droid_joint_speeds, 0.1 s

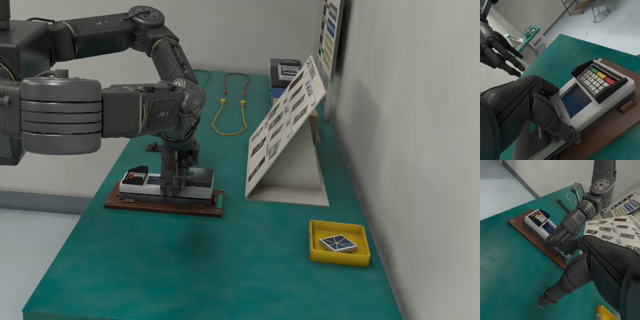R joints 110 57 -113 127 106 -43 -21, 397 -103 114, 3 0 -100, 14 99 0, 81, tips 13 -10 103, 20 87 105, 5 89 106, -8 34 56, -18 33 50. L joints 100 43 -116 117 116 -38 -45, 390 49 42, -2 -3 -100, 17 98 -3, 74, tips 14 6 105, 18 -82 107, 3 -79 107, -10 -79 104, -24 -88 85. Torso joints 579. Base. Camera 382 -1179 568, 12 93 -35, 99 -10 8

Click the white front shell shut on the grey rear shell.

[0.00, 0.00, 0.00, 0.00, 0.00, 0.00, 0.00, 0.00, 0.000, 0.000, 0.000, 0.000, 0.000, 0.000, 0.000, 0.000, 0.000, 0.000, 0.000, 0.000, 0.000, 0.000, 0.000, -0.05, -0.02, -0.01, -0.02, -0.03, 0.03, -0.01, 0.28, 0.000, 0.000, 0.000, 0.000, 0.000, 0.000, 0.000, 0.000, 0.000, 0.000, 0.000, 0.000, 0.000, 0.000, 0.000, 0.000, 0.000, 0.000, 0.00]
